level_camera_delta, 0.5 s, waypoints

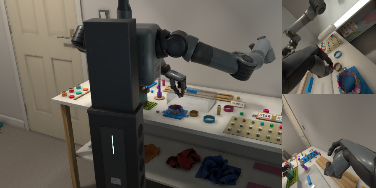R 453 491 1615, -85 52 9, 2 -14 99, 10, tips 17 28 108, 26 65 109, 6 44 75, -13 40 66. L 189 606 1474, 23 97 -6, -88 24 40, 0, tips 16 -36 123, 24 -54 125, 6 -45 63, -14 -43 56. Base. Camera 725, -1 38 93, 100 3 0

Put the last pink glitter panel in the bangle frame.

R500501500500500500501t500500500i500500500m500500500r500500500 L492546472499517511500t503490497i499510496m500501501r500501501 B500500500
